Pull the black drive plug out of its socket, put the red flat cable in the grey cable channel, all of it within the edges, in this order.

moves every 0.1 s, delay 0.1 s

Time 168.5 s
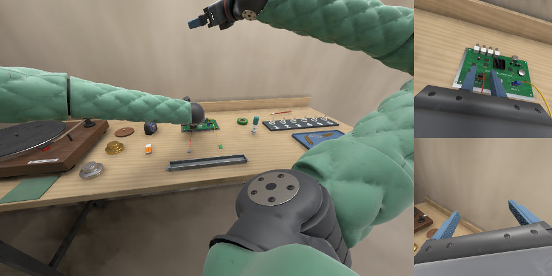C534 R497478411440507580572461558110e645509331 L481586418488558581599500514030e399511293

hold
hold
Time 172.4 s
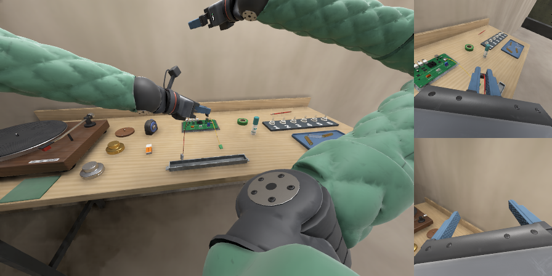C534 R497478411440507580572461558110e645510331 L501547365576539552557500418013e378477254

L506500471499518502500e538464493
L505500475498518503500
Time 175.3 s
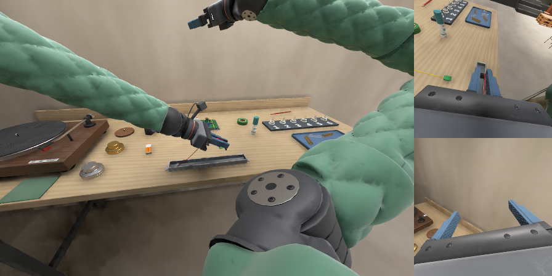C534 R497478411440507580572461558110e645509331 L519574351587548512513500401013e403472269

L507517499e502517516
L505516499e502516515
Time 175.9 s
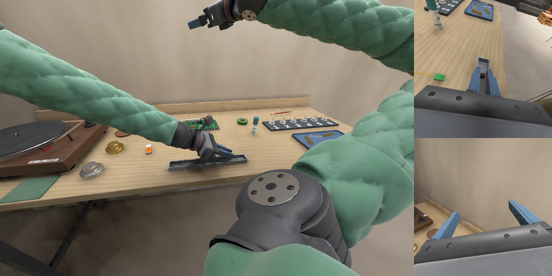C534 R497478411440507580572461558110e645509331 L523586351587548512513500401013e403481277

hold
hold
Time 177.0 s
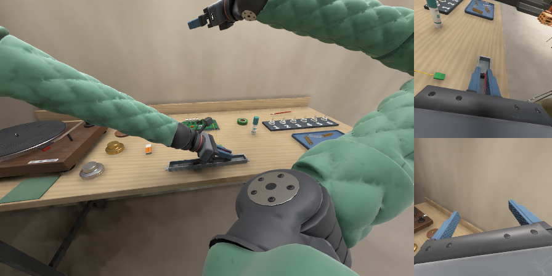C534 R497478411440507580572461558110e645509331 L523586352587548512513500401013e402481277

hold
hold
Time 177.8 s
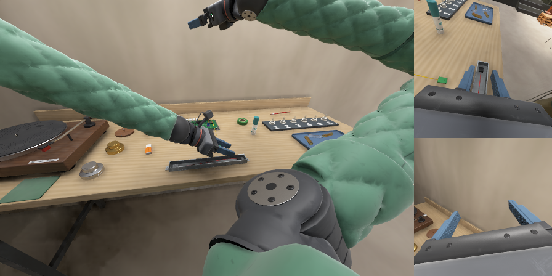C534 R497478411440507580572461558110e645509331 L523579352587549512513500401048e404476273

L492458497500500500540e512472479
L492463497500500500540
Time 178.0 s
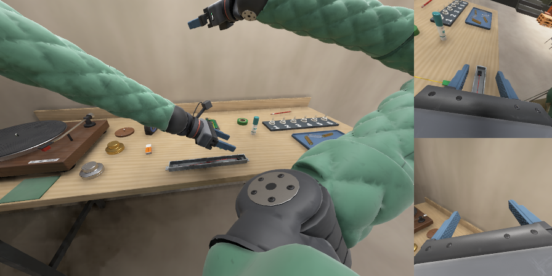C534 R497478411440507580572461558110e645509331 L522570351587549512514500401066e406469268

L494472498500500500522
L496480499
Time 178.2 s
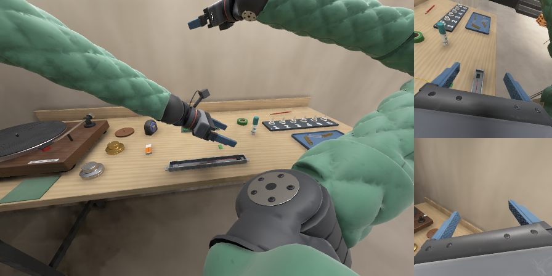C534 R497478411440507580572461558110e644509332 L520562351587549512514500401107e407463263

L498488499
L499495499
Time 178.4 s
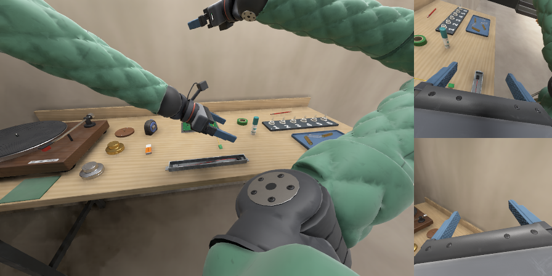C534 R496478411440507580572461558110e644509332 L519557351586549512514500401110e407461260

hold
hold
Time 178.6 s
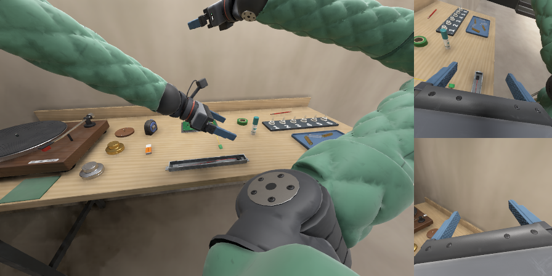C534 R496478411440507580572461558110e644509332 L518557351587549512514500401110e407460259

hold
hold
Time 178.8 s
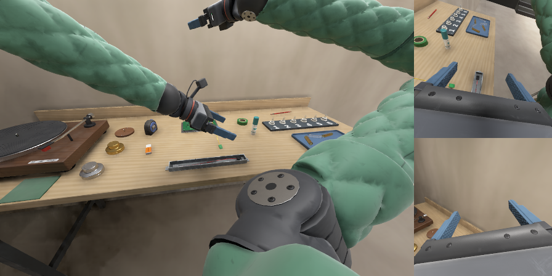C534 R496478411440507580572461558110e644509332 L518557351587549512514500401110e407460259

hold
hold
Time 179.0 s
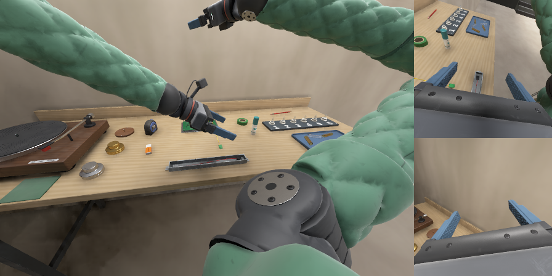C534 R496478411440507580572461558110e645509332 L518557351587549512514500401110e407460259

hold
hold
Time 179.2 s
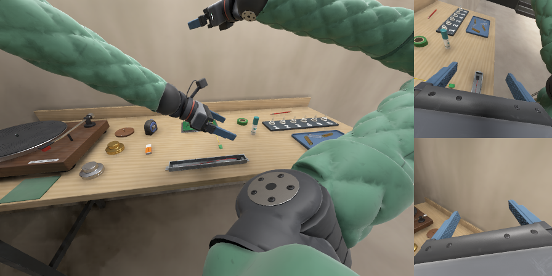C534 R496478411440507580572461558110e645509332 L518557351587549512514500401110e407460259

hold
hold
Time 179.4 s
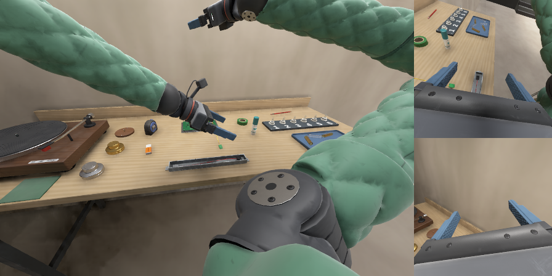C534 R496478411440507580572461558110e645509332 L518557351587549512514500401110e407460259

done
